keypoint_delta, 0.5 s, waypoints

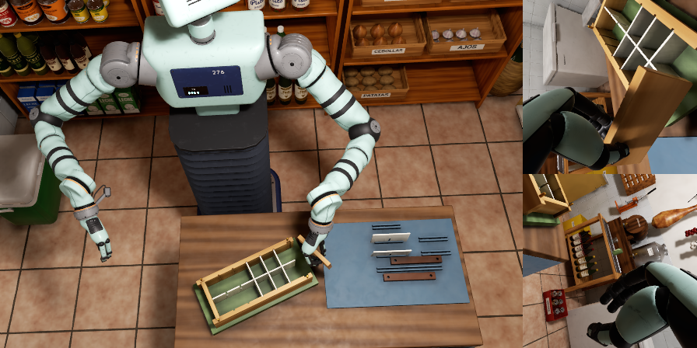R -499 1284 418, -15 91 -39, 59 -24 -77, 24, tips 13 21 105, 18 57 105, 3 57 105. L 108 1316 406, 40 89 -22, 71 -15 69, 7, tips 13 -28 104, 18 -47 106, 4 -49 105. Base. Camera 1487, -4 89 45, 100 4 0

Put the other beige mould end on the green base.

R500500500497501503502499496t500500500i500500500 L451510505488500472492499492t502488496i499509496m500503499 B500500500
